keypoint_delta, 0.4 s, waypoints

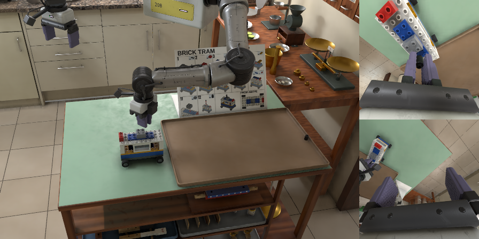R -375 521 1100, 0 100 0, -88 0 47, 94. L -99 789 1006, 0 100 0, 54 0 84, 14. Base. Camera 958, 2 61 79, 100 -4 0

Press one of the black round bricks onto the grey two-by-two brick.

R500500500501500500501501500 L493514501492500487507500510 B500500500
